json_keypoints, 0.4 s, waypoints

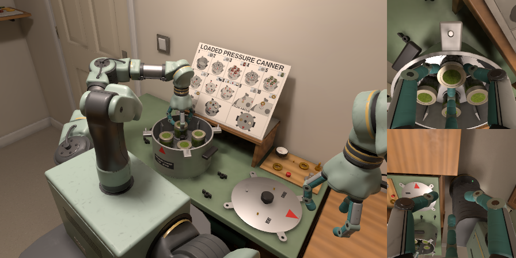R 294 -353 328, 0 0 -100, -93 36 0, 59, tips 0 -38 146, 32 19 146, -32 19 146. L 512 291 134, 0 0 -100, 99 -16 0, 50, tips 0 34 146, 28 -17 146, -28 -17 146. Base. Camera -167 -366 771, 62 53 -57, 67 -74 4
{"right": {"points": [294.5, -352.5, 447.8, 330.8, -367.0, 327.6, 257.3, -338.3, 327.9], "thumb": [0.0, -37.6, 146.4], "index": [32.4, 18.6, 146.2], "middle": [-32.3, 19.2, 146.2]}, "left": {"points": [511.8, 290.4, 253.7, 546.5, 285.0, 133.7, 477.1, 296.2, 133.7], "thumb": [0.0, 33.8, 145.6], "index": [28.0, -16.7, 145.7], "middle": [-28.5, -16.8, 145.6]}, "base": [0.0, 0.0, 0.000]}

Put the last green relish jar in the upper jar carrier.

{"right": {"points": [294.3, -352.7, 447.8, 330.7, -367.3, 327.6, 257.0, -338.5, 327.9], "thumb": [0.0, -37.6, 146.5], "index": [32.6, 18.8, 146.2], "middle": [-32.6, 19.4, 146.2]}, "left": {"points": [510.7, 290.7, 247.8, 538.1, 286.4, 127.8, 483.5, 295.3, 127.8], "thumb": [0.0, 2.7, 131.3], "index": [-8.6, 5.0, 122.5], "middle": [6.9, 5.8, 123.6]}, "base": [0.0, 0.1, 0.000]}
